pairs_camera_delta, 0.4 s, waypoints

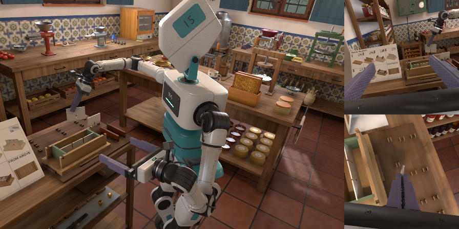R -549 -30 1355, -48 86 19, -51 -45 73, 3. L -179 118 829, -82 -26 51, 57 -31 76, 128. Base. Camera 853, 10 -88 -46

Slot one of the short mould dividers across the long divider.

R: position x=+17 y=+0 z=-77 rotation rx=-2.4 ry=+23.0 rz=+11.8 grip=-3 | L: position x=+0 y=+0 z=+0 rotation rx=+0.0 ry=-0.1 rz=-0.1 | base forward=+0 left=+0 turn_left=+0.0
